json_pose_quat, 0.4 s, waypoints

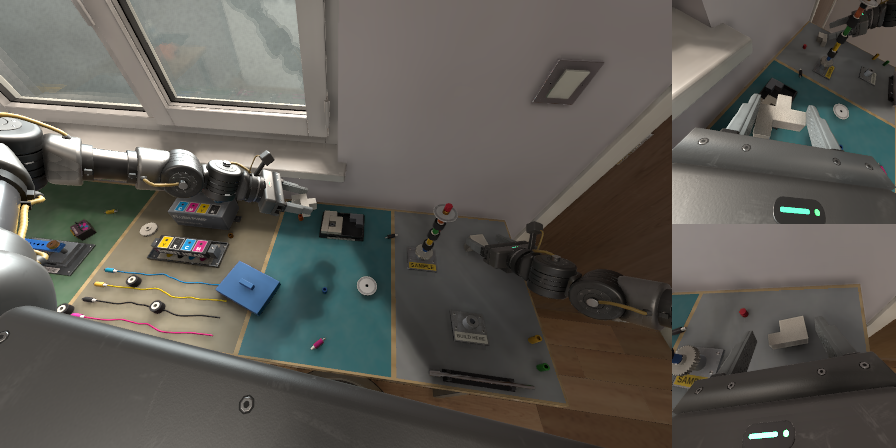R 604 -327 61, 77 27 -58, 33 -94 0, 82. L 552 192 173, 36 -77 -52, -90 -43 1, 63. Base. Head 12 53. Camera 123 15 676, 59 12 -80, 21 -98 0
{"right": {"position": [0.604, -0.327, 0.061], "rotation": [0.078, -0.875, -0.150, -0.454], "gripper": 0.082}, "left": {"position": [0.552, 0.192, 0.173], "rotation": [0.263, 0.740, -0.463, 0.410], "gripper": 0.063}, "base": [0.000, 0.000, 0.000], "head": [0.208, 0.927]}

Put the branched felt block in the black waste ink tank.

{"right": {"position": [0.605, -0.327, 0.061], "rotation": [0.079, -0.874, -0.151, -0.455]}, "left": {"position": [0.594, 0.089, 0.078], "rotation": [0.345, 0.639, -0.574, 0.379], "gripper": 0.053}, "base": [0.000, 0.000, 0.001]}
